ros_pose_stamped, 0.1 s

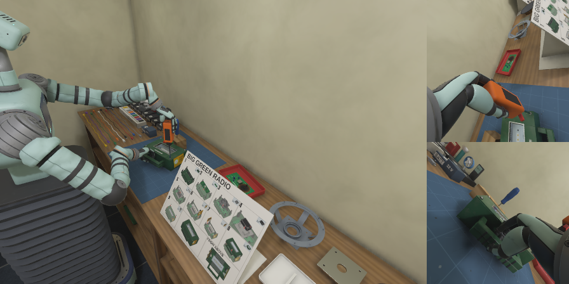R 445 23 45, 40 13 -91, 86 30 42, 14, tips 13 25 104, 18 52 105, 3 53 105. L 526 -75 254, -5 -2 -100, -85 53 3, 37, tips 5 -16 106, 23 -66 109, 0 -66 112. Base. Camera 198 -950 738, 48 71 -51, 84 -54 4
right_pose: {position: {x: 0.4445, y: 0.0232, z: 0.0449}, orientation: {x: 0.564, y: 0.797, z: 0.174, w: 0.127}}
right_gripper: {position: 0.0144}
right_thumb: {thumb_x: 0.0134, thumb_y: 0.0255, thumb_z: 0.1043}
right_index: {index_x: 0.0181, index_y: 0.0522, index_z: 0.1051}
right_middle: {middle_x: 0.0035, middle_y: 0.0527, middle_z: 0.1055}
left_pose: {position: {x: 0.5259, y: -0.0752, z: 0.2544}, orientation: {x: 0.483, y: -0.875, z: -0.005, w: 0.026}}
left_gripper: {position: 0.0372}
left_thumb: {thumb_x: 0.0051, thumb_y: -0.0164, thumb_z: 0.1064}
left_index: {index_x: 0.0226, index_y: -0.0659, index_z: 0.1088}
left_middle: {middle_x: 0.0004, middle_y: -0.0665, middle_z: 0.1121}
base: {forward: 0.0000, left: 0.0000, turn_left: 0.000}

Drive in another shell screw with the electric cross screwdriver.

right_pose: {position: {x: 0.4444, y: 0.0229, z: 0.0451}, orientation: {x: 0.564, y: 0.797, z: 0.175, w: 0.128}}
right_gripper: {position: 0.0000}
right_thumb: {thumb_x: 0.0143, thumb_y: 0.0363, thumb_z: 0.1012}
right_index: {index_x: 0.0172, index_y: 0.0417, index_z: 0.1012}
right_middle: {middle_x: 0.0036, middle_y: 0.0467, middle_z: 0.1026}
left_pose: {position: {x: 0.5259, y: -0.0746, z: 0.2494}, orientation: {x: 0.483, y: -0.875, z: -0.007, w: 0.026}}
left_gripper: {position: 0.0226}
left_thumb: {thumb_x: 0.0095, thumb_y: -0.0518, thumb_z: 0.0970}
left_index: {index_x: 0.0213, index_y: -0.0530, index_z: 0.1072}
left_middle: {middle_x: 0.0015, middle_y: -0.0518, middle_z: 0.1095}
